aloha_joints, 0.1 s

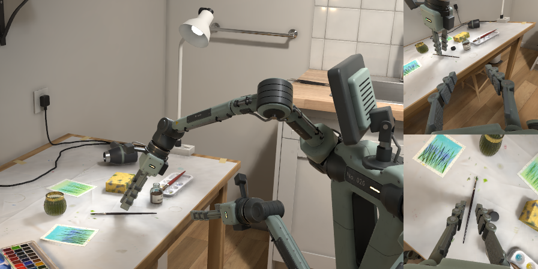R joints 131 -21 129 105 84 46 -63, 615 -401 44, 48 -14 -87, -28 -96 0, 25. L joints 51 15 -59 119 -127 54 8, 444 -223 62, 20 -91 -37, -98 -22 0, 70. Torso joints 169. Camera 1093 1135 752, -40 -87 -30, -91 41 3
[0.895, 0.267, -1.022, 2.079, -2.214, 0.943, 0.144, 0.61, 2.286, -0.375, 2.252, 1.831, 1.474, 0.807, -1.101, 0.22, 0.169]

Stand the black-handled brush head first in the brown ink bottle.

[0.895, 0.267, -1.022, 2.078, -2.214, 0.943, 0.144, 0.61, 2.284, -0.373, 2.253, 1.830, 1.474, 0.807, -1.103, 0.22, 0.169]
